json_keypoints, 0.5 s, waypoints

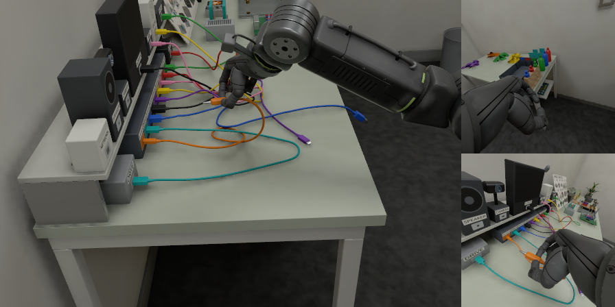R 279 -555 930, 40 -20 -90, -46 -89 0, 1, tips 16 29 91, 16 47 92, 6 38 52, -9 36 47, -18 35 43. L 420 305 1041, 4 -50 -87, -100 -9 0, 4, tips 15 -27 91, 15 -51 92, 6 -36 62, -8 -34 56, -18 -33 50. Base. Camera 690 6 1317, -49 -65 -58, -77 63 -6
{"right": {"points": [231.4, -530.4, 1037.7, 283.9, -545.2, 930.2, 274.2, -564.0, 930.2], "thumb": [16.1, 28.7, 90.6], "index": [15.8, 47.1, 92.0], "middle": [5.7, 37.7, 52.5], "ring": [-8.8, 36.0, 46.9], "little": [-18.3, 35.0, 42.6]}, "left": {"points": [415.7, 365.0, 1145.4, 408.5, 304.2, 1041.5, 432.2, 306.3, 1041.4], "thumb": [14.6, -27.4, 90.7], "index": [14.9, -51.3, 91.6], "middle": [5.6, -36.4, 61.8], "ring": [-7.9, -33.9, 55.7], "little": [-17.7, -32.8, 50.2]}, "base": [0.0, 0.0, 0.000]}

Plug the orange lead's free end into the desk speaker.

{"right": {"points": [329.0, -598.9, 1017.0, 375.9, -621.1, 908.4, 364.0, -637.1, 908.4], "thumb": [18.0, 52.3, 72.5], "index": [20.6, 24.9, 72.8], "middle": [5.7, 37.8, 52.5], "ring": [-9.0, 35.8, 47.0], "little": [-17.7, 34.2, 42.5]}, "left": {"points": [415.7, 364.0, 1145.6, 408.4, 303.2, 1041.7, 432.2, 305.3, 1041.6]}, "base": [0.1, 0.0, 0.000]}
